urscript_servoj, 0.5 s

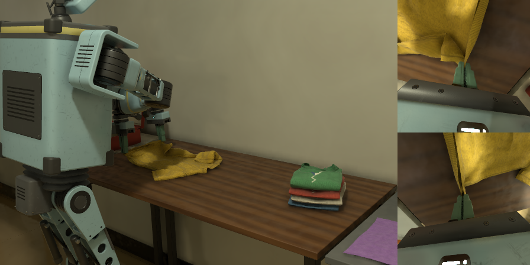R joints 73 -13 -98 69 71 -89 85, 327 120 847, -8 -15 -99, 2 -99 15, 2. L joints 80 20 -94 64 -96 66 -136, 542 114 848, 2 -15 -99, 0 99 -15, 4. Torso joints 513. Base. Camera -857 -1380 1408, 72 65 -26, 66 -75 -5
servoj([1.2810, -0.2285, -1.7021, 1.2068, 1.2447, -1.5535, 1.4820]) # right
rq_move(250) # right
servoj([1.3924, 0.3448, -1.6372, 1.1102, -1.6810, 1.1543, -2.3695]) # left
rq_move(247) # left
set_torso([0.513])
set_base([0.000, 0.000, 0.0000])

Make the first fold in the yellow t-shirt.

servoj([1.2125, -0.2795, -1.7141, 1.0444, 1.2174, -1.4648, 1.3850]) # right
rq_move(255) # right
servoj([1.3448, 0.2879, -1.6517, 0.9585, -1.6823, 1.1322, -2.4553]) # left
rq_move(251) # left
set_base([0.000, 0.000, -0.0001])
